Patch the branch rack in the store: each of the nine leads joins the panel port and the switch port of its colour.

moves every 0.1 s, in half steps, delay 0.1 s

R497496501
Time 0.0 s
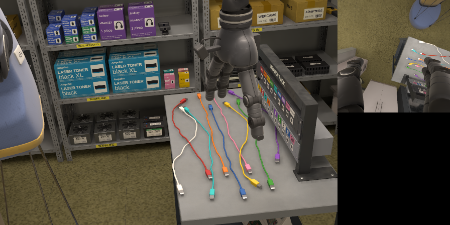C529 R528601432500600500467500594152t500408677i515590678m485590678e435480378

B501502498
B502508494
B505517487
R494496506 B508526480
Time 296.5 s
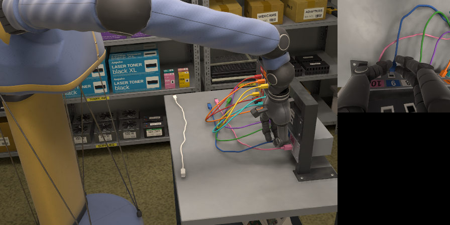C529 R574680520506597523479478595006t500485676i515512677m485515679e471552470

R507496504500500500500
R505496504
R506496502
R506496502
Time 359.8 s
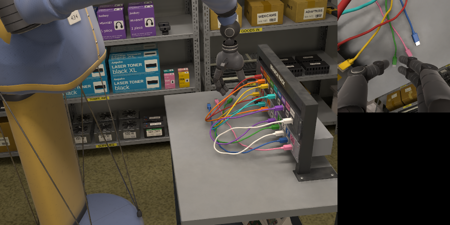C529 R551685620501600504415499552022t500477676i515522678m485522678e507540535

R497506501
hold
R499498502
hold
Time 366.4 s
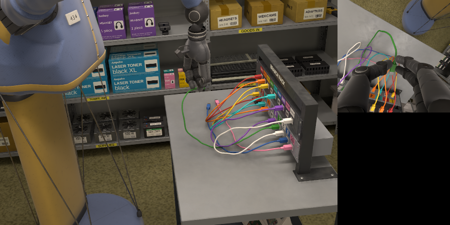C529 R518650568498600508456492590005t500485676i515512677m485515678e465519478

R599480493500514500500
R602490503500514500500
R603498507500516500500e544514540
R602504511501516498500e546516545
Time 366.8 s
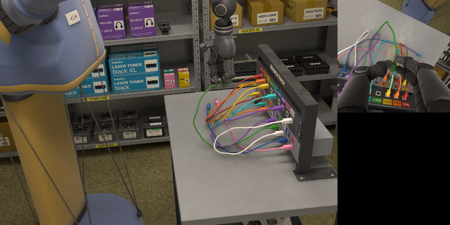C529 R540647566498600509466491594005t500486676i515512677m485515678e470519483

R600510510501516498500e547524543
R590520509503516499500e546534539
R577528509503514499500
R555536506501514498500
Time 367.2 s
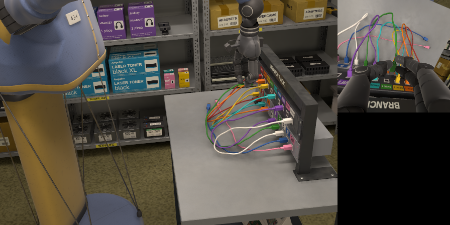C529 R560650567498599511477489597005t500486676i515512677m485515678e480523492

R536536506501512498500
R520530504501508498500
R511520504501506498500
R503510503
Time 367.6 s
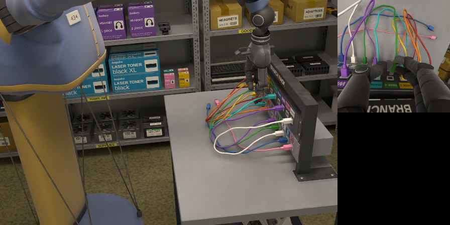C529 R568657568499599512484488598005t500486676i515512677m485515678e486530496

R501504503
hold
hold
hold
R506498500508492496500
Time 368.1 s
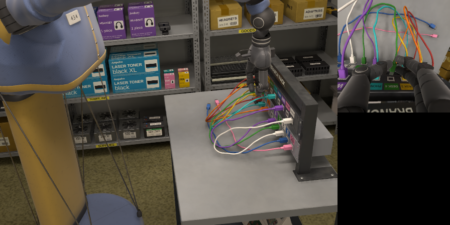C529 R568659568500599512485488598005t500486676i515512677m485515678e486531496

R513498498514486496500
R514498496511490498500
R510498501
R506498506501500498500
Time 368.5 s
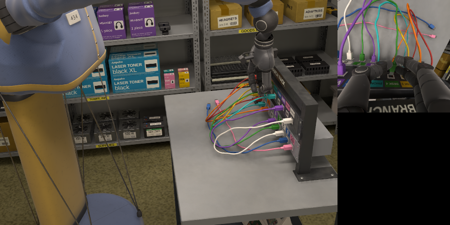C529 R570659567500598518479482596005t500486676i515512677m485515678e485533493

R506496506
R505496504496500499500
R505496504
R505498504496500501500
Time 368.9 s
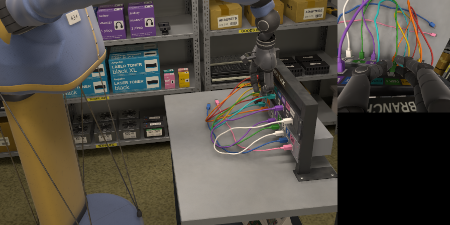C529 R572659567501598518479483596005t500486676i515512677m485515679e486533493

R506498502496500501500
R503498503496500499500
hold
hold
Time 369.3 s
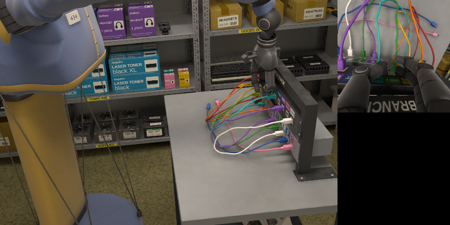C529 R573659567501599515479485597005t500486676i515512677m485515679e487533496

hold
R503498503t500512495i500491497m500486495e506500508
R508498503t500513494e507500511
R511498504
R516498503i500491496m500485494
